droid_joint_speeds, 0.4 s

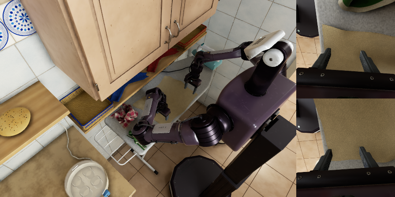R joints 61 42 -89 78 -63 -10 23, 480 -213 930, -2 13 -99, 99 15 0, 65. L joints 50 31 -77 84 -69 -28 50, 445 89 931, 2 -13 -99, 99 14 0, 69. Torso joints 940. Base. Camera -73 606 2140, 46 -36 -81, -63 -78 -2

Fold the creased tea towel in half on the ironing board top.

[0.14, -0.39, -0.01, -0.55, -0.10, 0.06, -0.12, 0.00, 0.19, -0.29, 0.01, -0.54, -0.08, 0.09, -0.18, 0.00, 0.000, 0.000, 0.000, 0.000]
